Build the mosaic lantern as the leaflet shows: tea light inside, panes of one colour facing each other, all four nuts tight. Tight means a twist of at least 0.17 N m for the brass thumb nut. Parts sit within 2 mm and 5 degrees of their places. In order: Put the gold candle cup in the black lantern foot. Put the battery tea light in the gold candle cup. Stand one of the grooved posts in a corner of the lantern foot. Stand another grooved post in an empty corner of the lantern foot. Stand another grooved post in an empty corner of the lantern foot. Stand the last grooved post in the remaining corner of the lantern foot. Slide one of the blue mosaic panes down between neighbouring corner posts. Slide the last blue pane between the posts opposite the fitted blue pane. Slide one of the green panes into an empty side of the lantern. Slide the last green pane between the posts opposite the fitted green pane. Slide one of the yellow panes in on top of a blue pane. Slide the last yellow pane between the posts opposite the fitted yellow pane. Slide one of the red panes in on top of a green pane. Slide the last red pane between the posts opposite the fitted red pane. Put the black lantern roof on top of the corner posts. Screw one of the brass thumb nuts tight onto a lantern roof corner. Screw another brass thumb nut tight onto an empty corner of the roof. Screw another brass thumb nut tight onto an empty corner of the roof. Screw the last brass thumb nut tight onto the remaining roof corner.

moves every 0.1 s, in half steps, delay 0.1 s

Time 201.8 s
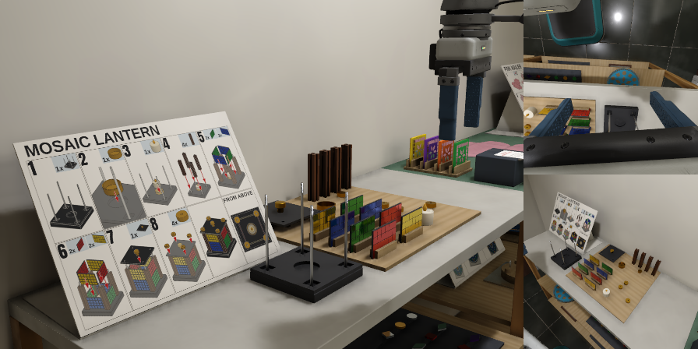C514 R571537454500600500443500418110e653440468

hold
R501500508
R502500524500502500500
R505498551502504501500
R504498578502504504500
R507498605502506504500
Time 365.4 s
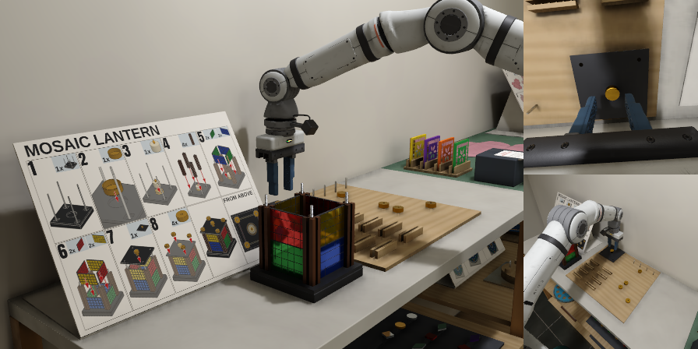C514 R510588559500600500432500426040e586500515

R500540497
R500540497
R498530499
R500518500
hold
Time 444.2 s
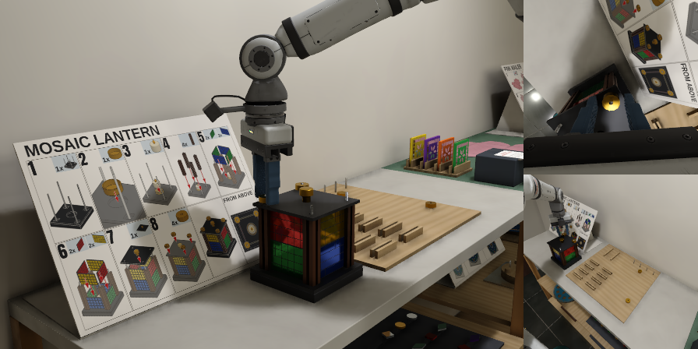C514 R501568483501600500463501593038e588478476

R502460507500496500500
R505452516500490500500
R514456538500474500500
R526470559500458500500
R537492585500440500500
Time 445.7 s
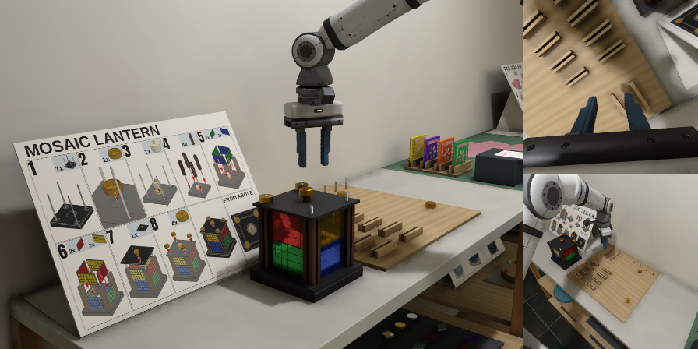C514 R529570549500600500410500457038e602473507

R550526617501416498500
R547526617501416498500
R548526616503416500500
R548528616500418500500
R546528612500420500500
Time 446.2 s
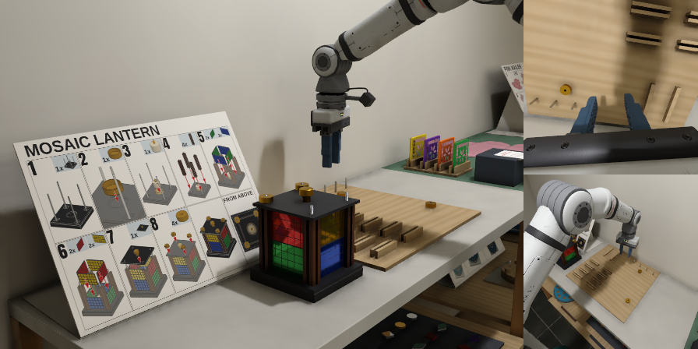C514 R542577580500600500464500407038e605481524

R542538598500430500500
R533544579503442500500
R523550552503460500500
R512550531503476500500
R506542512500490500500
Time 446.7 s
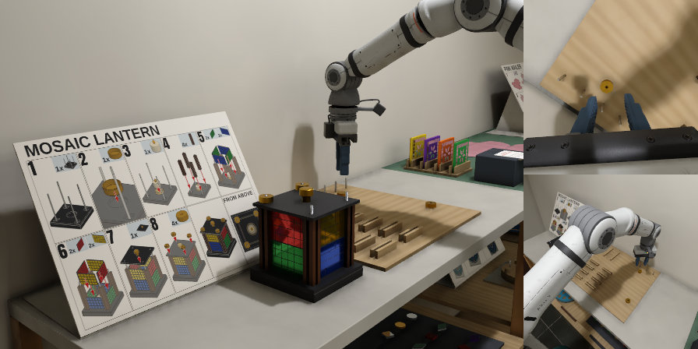C514 R550589598500600500508500400038e607493535

R500528503
R500512500
hold
hold
hold
R500506500
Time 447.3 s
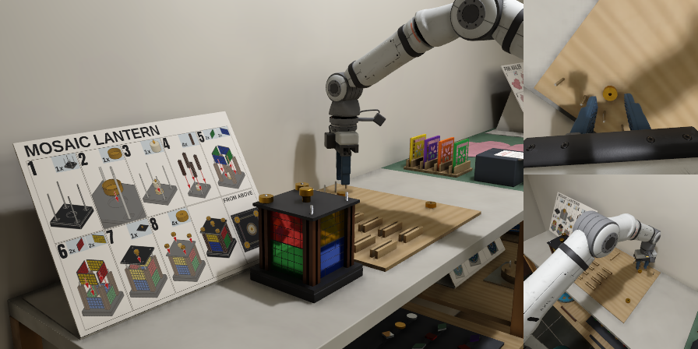C514 R550592599500600500510500400038e606495536

R500516500
R497528500
R497536500
R499534502
R500526500
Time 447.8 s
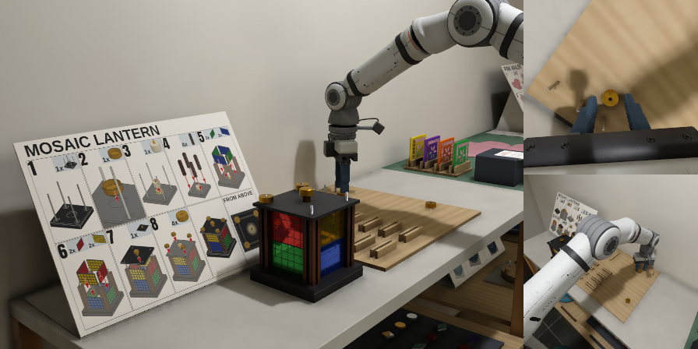C514 R549599599500600500509500400038e605498537

R500514500
hold
hold
R500500500500500500474
hold
hold
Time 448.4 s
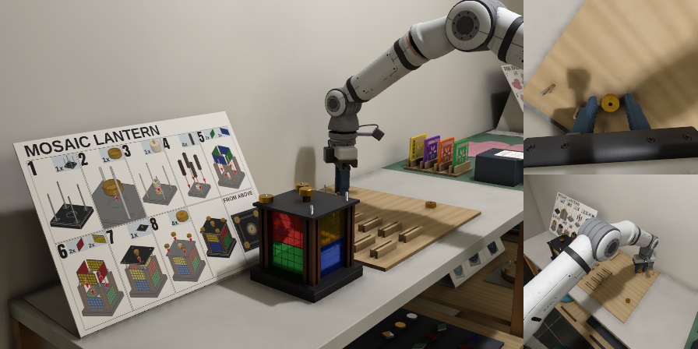C514 R549602599500600500509500400037e604500538

hold
hold
hold
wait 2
R501490496500498500500
R500478490500494500500
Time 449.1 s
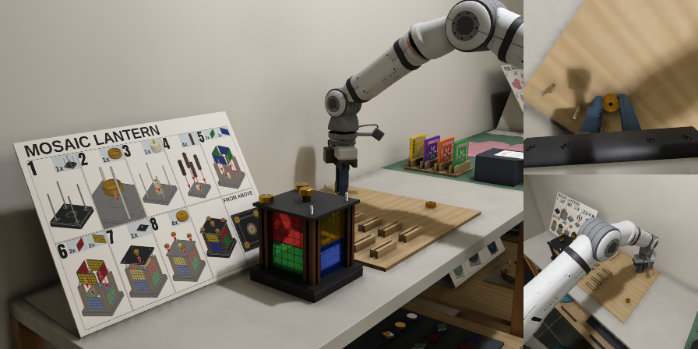C514 R549601599500600500510500400022e604500538

R499464472502484501500
R497456450500472500500
R497452420500456500500
R495452399500442500500
R494456384500432500500
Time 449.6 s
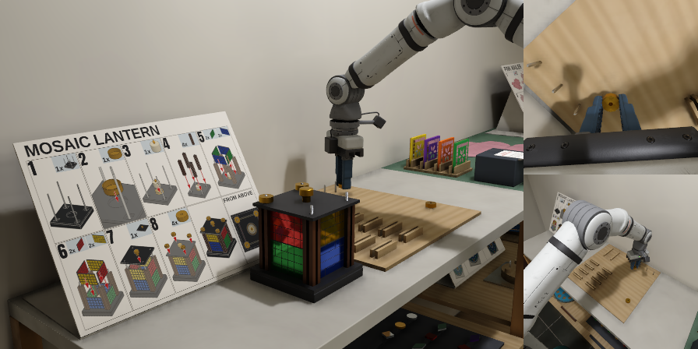C514 R548591583499600500540501408022e606484528

R495458376500428497500
R493460375500428497500
R493458372498428499500
R493460372498428499500
R494460374498428499500
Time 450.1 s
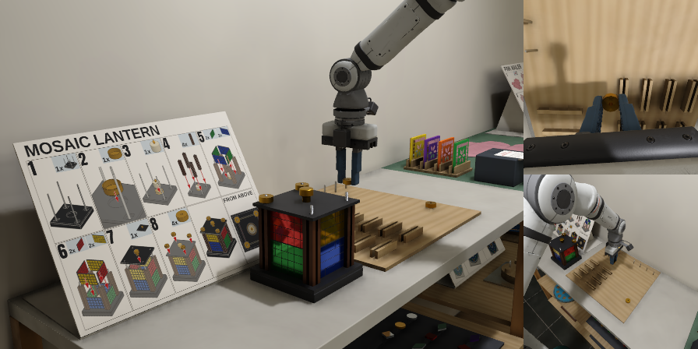C514 R547581554500600500584500446022e608470512

R488460376498428499500
R482458377499428502500
R474458378499426502500
R467458381498424499500
R457458383498424499500
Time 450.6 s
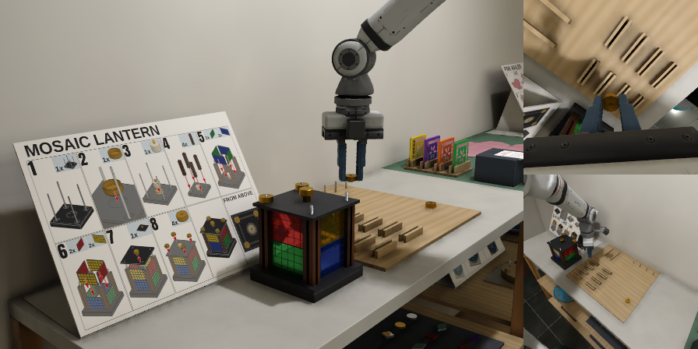C514 R541570519500600500599500517022e612458491

R452458384498424499500
R450456386500422500500
R449456385500422500500
R449458385498424499500
R450460386498424499500
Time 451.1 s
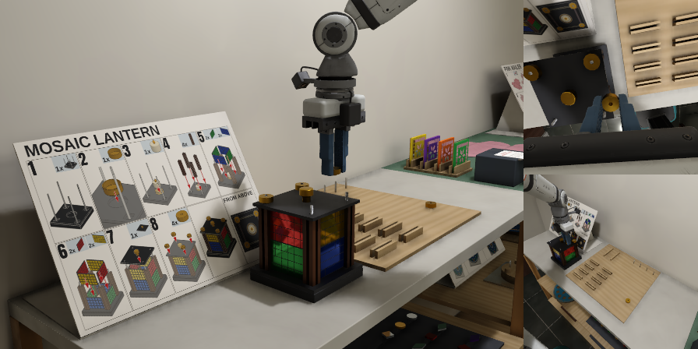C514 R528558489501600500565499576022e609457477

R455470397497430500500
R461484409499438502500
R470504433499454502500
R481518456500470500500
R491524478498486499500
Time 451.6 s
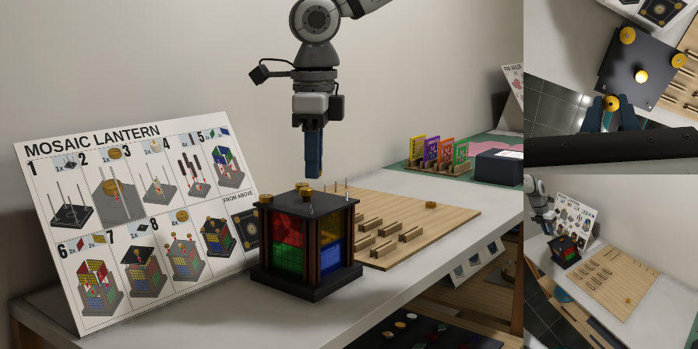C514 R519556468501600500521500598022e604461469

R498522493
R501512498499500502500
hold
R500500500
hold
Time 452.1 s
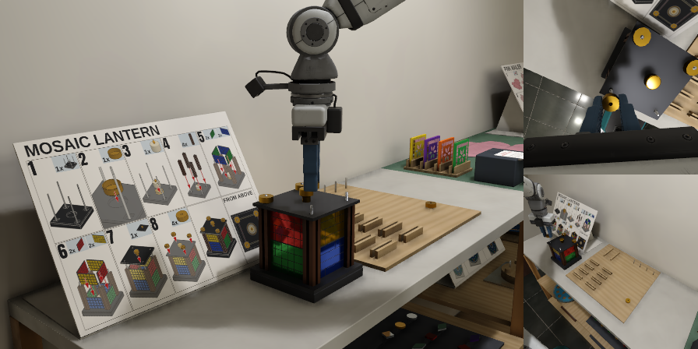C514 R519559467500600499519501598022e603462468

hold
hold
R502504501
R502514501
R503522500
R501526498502500501500
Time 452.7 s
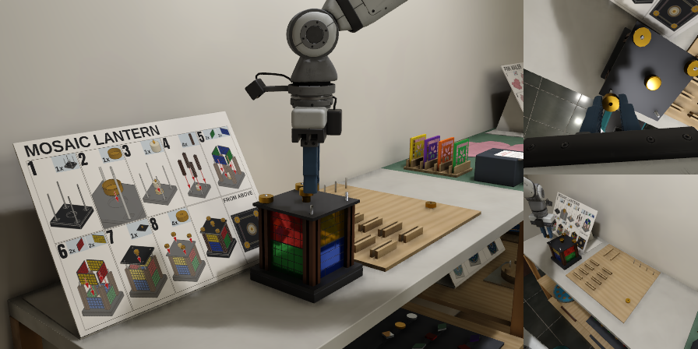C514 R519561467500600499519501598022e602463468

R501524498
R500518500
R500512500
R500506500
R500502500
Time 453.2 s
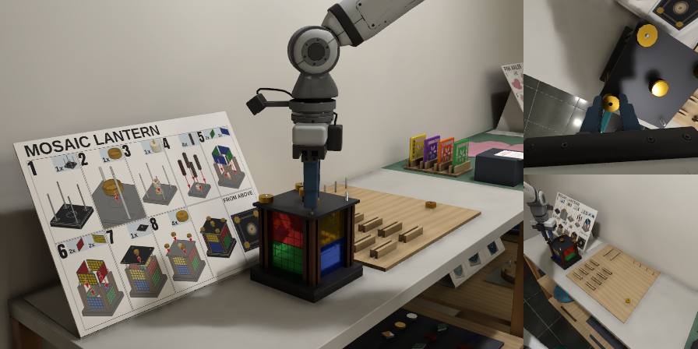C514 R519566467500600500519500598022e601464468

hold
hold
R502508501
R502514501500506500500
R500512500500546500500
R500504500500588500500
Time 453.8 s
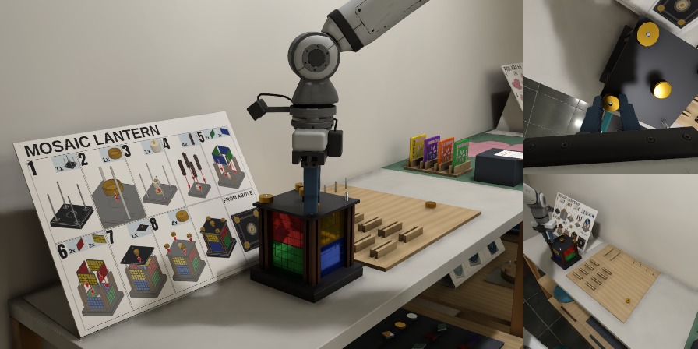C514 R519568467500600500531500595022e600465468

R502500501500612500500
R502500501500616500500
R502500501500616500500
R502500501500616500500
R502500501500616500500
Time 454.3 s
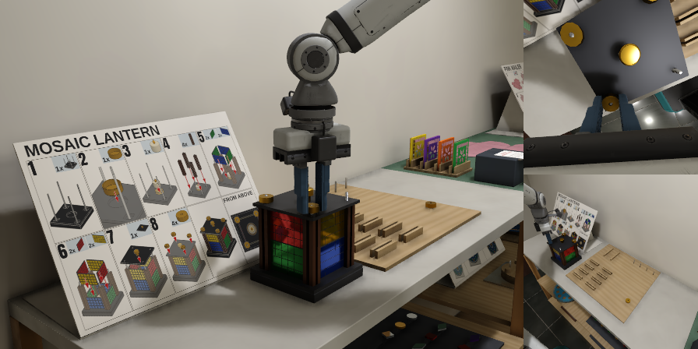C514 R519568467500600500597500523022e600465468

R502500501499616502500
R502500501499616502500
R502500501500616500500
R503500502500616500500
R503500502500616500500
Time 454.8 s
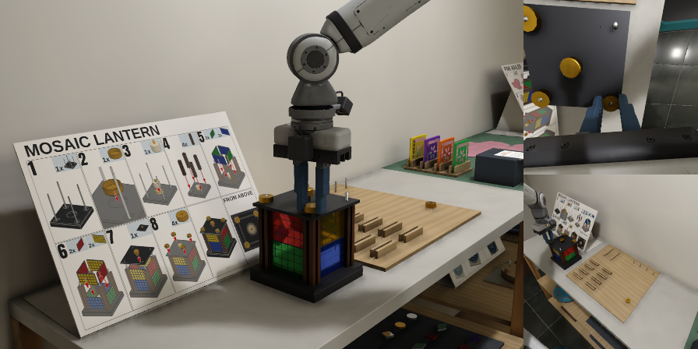C514 R519569467500600500576500435022e600465468

R503500502500616500500
R503500502500616500500
R503500502500616500500
R504500501500616500500
R504500501500616500500
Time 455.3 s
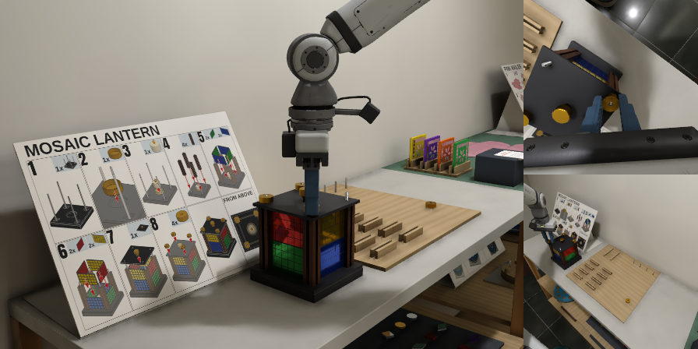C514 R519569467500600500471500404022e600465468

R503500500500616500500
R503500500500616500500
R503500500499616502500
R503500500499616502500
R503500500500616500500
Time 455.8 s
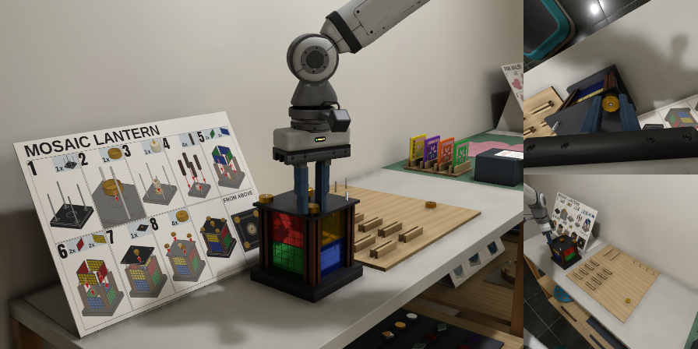C514 R519569467500600500403500477022e600465468

R503500500500616500500
R503498500500616500500
R501498498499616502500
R501498498499616502500
R501498498500616500500
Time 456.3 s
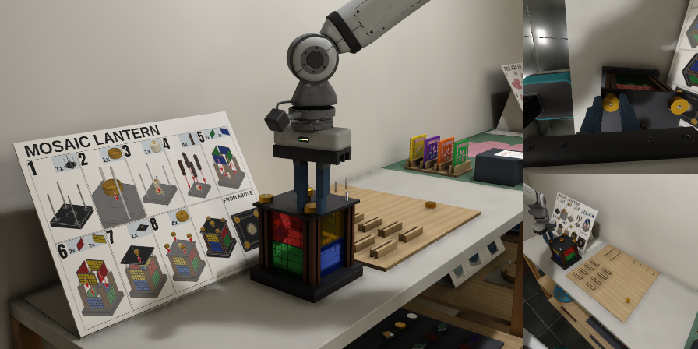C514 R519569467500600500431500573022e600465468

R500498500500610500514
R500498500500570500510
R500498500500528500500
hold
R500500500500492500500
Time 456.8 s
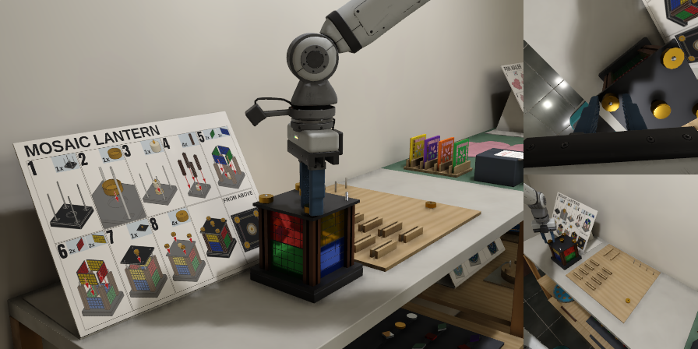C514 R519568467500600500477500597032e600465468

R501500498500452500500
R503500500500410500500
R502500501500388500500
R500500500500384500500
R500500500500384500500
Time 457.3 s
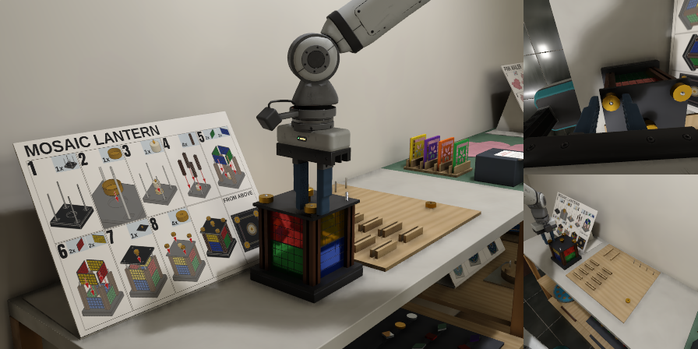C514 R519569467500600500417500556032e600465468

R500500500500384500500
R502500501500384500500
R500500500501384498500
R500500500501384498500
R500500500500384500500
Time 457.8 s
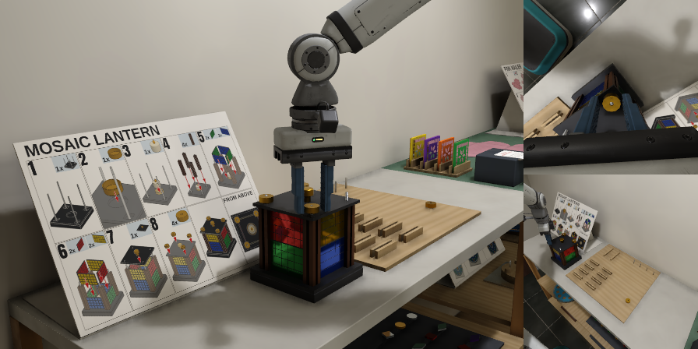C514 R519569467500600500410501457032e600465468

R502498501500384500500
R500498500500384500500
R501500498501384498500
R500500500501384498500
R500500500500384500500
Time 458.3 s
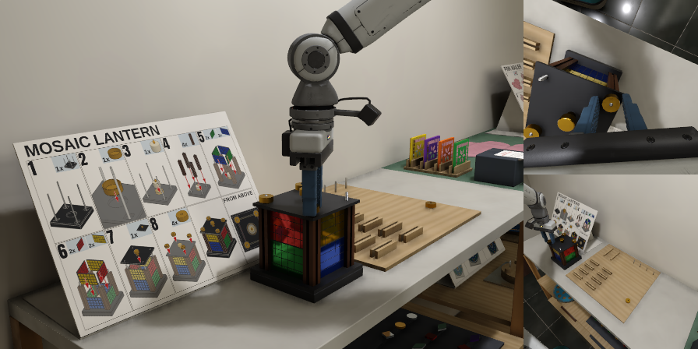C514 R519569467500600500492500400032e600465468

R500500500500384500500
R500500500500384500500
R500498500501384498500
R500498500501384498500
R501500498500384500500
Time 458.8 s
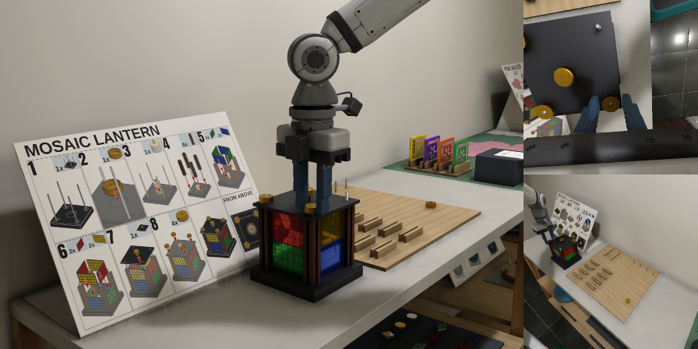C514 R519568467500600500583500444032e600465468

R500500500500384500500
R502500501500384500500
R500500500500384500500
R500500500500384500500
R500498500500384500500
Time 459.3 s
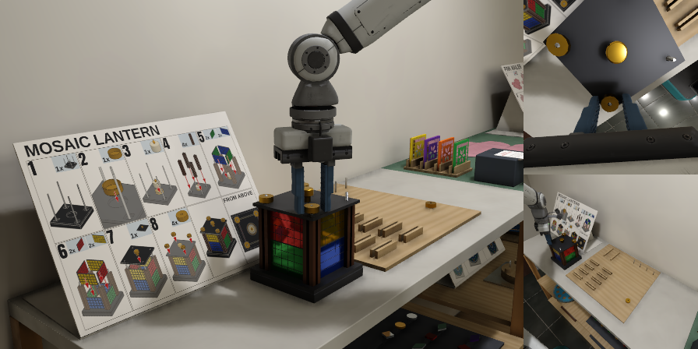C514 R519569467500600500590500543032e600465468

R500500500501384498500
R500500500500384500500
R500500500500392500481
R502498501500432500500
R501498498500474500500
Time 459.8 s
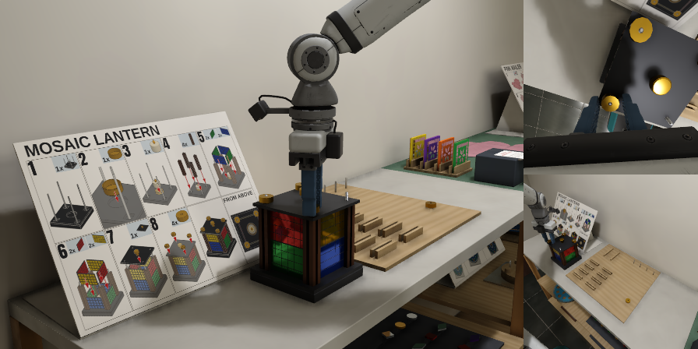C514 R519569467500600500523500597031e600465468

hold
R502500501500500500500
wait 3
R502500501500546500500
R502500501500594500500
R502500501500616500500
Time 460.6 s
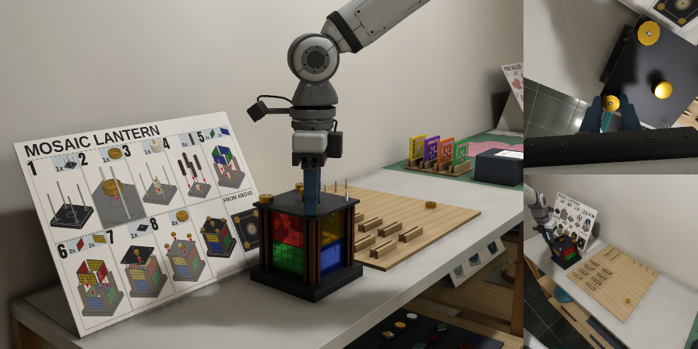C514 R519569467500600500539500592024e600465468

R502500501500616500500
R502500501500618500500
R502500501500618503500
R502500501500618503500
R502500501500618500500
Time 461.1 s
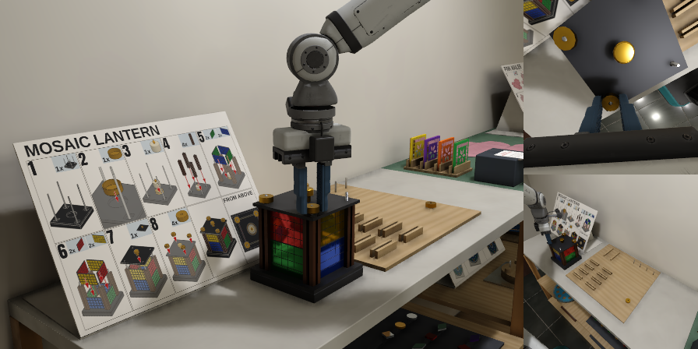C514 R519569467500600500599500513024e600465468

R503500502500618500500
R503500502500618500500
R503500502500618500500
R503500502500618500500
R503500502500616500500
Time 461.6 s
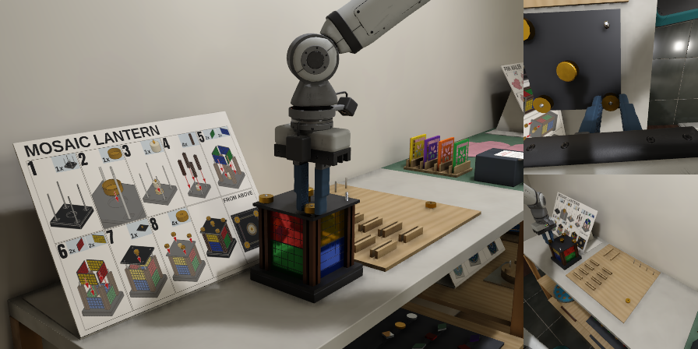C514 R519569467500600500561500420024e600465468

R504500501500616500500
R504498501500618500500
R504498501500618500500
R504498501500618500500
R504498501499618502500
